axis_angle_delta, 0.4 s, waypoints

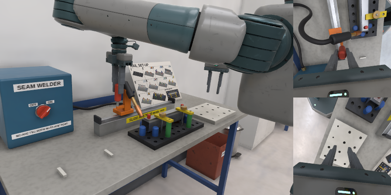R 450 -396 158, 0 0 -100, 96 30 0, 44. L 626 163 201, 0 0 -100, -100 1 0, 30. Base. Camera -98 726 444, 67 -69 -28, -71 -71 6

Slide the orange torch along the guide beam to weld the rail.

right position: 0.0 0.0 0.0
left position: 0.0 -0.7 0.0; rotation: -0.12 0.87 -0.47 0.1; gripper: 0.0
base: 0.0 0.0 0.0
